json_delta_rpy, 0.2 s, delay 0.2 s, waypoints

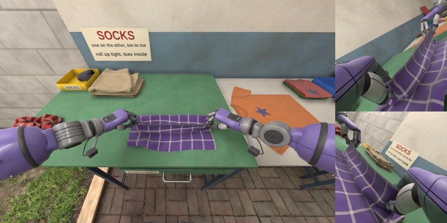R 471 -188 867, 34 34 -88, 62 62 48, 0, tips 14 45 123, 22 51 126, 4 51 125, -13 47 122. L 467 153 868, 34 -34 -88, -62 62 -48, 0, tips 13 -50 120, 21 -55 125, 4 -55 124, -13 -50 121. Base. Head 0 48. Camera 173 0 1286, 67 0 -74, 0 -100 0

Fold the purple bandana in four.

{"right": {"position": {"x": -24.3, "y": 2.1, "z": -16.6}, "rotation": {"roll": 1.1, "pitch": -1.0, "yaw": 0.1}, "thumb": {"thumb_x": 4.6, "thumb_y": 26.1, "thumb_z": -13.5}, "index": {"index_x": -3.4, "index_y": -17.6, "index_z": -8.1}, "middle": {"middle_x": 0.6, "middle_y": -8.0, "middle_z": -3.9}, "ring": {"ring_x": 0.0, "ring_y": 0.7, "ring_z": 0.1}}, "left": {"position": {"x": -24.6, "y": 2.0, "z": -17.7}, "rotation": {"roll": -1.0, "pitch": -0.9, "yaw": 0.0}, "thumb": {"thumb_x": 6.1, "thumb_y": -25.6, "thumb_z": -15.4}, "index": {"index_x": -1.0, "index_y": 20.6, "index_z": -9.7}, "middle": {"middle_x": 0.5, "middle_y": 10.0, "middle_z": -4.8}, "ring": {"ring_x": 0.0, "ring_y": -0.9, "ring_z": 0.0}}, "base": {"forward": -0.3, "left": -0.6, "turn_left": 0.0}, "head": {"pan": 0.0, "tilt": -0.2}}
